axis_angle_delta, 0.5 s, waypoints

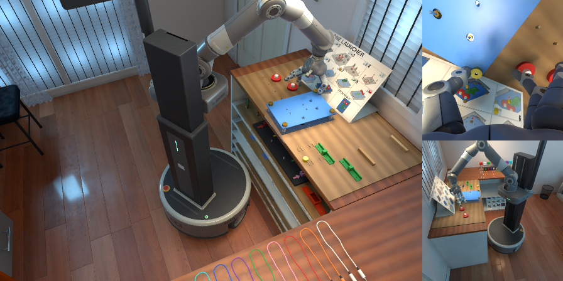R 495 -365 881, 0 3 -100, 1 100 3, 87, tips 0 -58 176, 30 125 157, 0 52 178, -30 125 157. Base. Camera -792 -794 1955, 49 44 -76, 62 -78 -5

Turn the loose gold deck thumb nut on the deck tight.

position: -1.5 3.5 0.0; rotation: 0.83 0.52 -0.19 0.3; gripper: 8.1; thumb: 0.0 0.7 0.0; index: 0.0 -0.1 0.1; middle: 0.0 0.0 0.0; ring: 0.0 0.0 0.0
